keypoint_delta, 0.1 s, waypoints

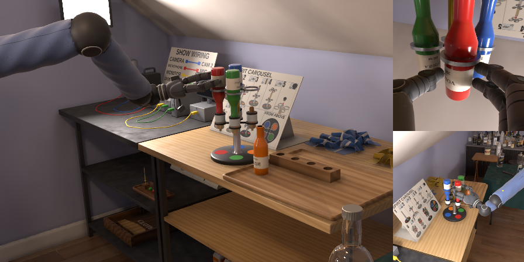R 46 371 1957, 99 -17 3, -3 0 100, 49, tips 0 -36 176, 15 36 178, -15 36 178. Base. Camera 663, -2 27 96, 100 6 0

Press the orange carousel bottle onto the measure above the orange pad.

R500498500500503495499502506t500497500i500502500m500502500 B500500500
